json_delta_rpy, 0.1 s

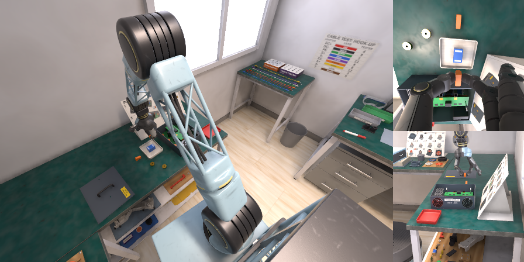R 711 45 136, 8 -5 -100, 97 22 7, 8, tips 0 -17 175, 30 102 174, 0 14 177, -30 100 175. Camera 7 159 861, 57 -38 -73, -55 -84 0

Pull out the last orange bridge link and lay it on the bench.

{"arm": {"position": {"x": -4.9, "y": 23.7, "z": -2.0}, "rotation": {"roll": 1.0, "pitch": 0.1, "yaw": 0.0}, "grip": 0.00}}
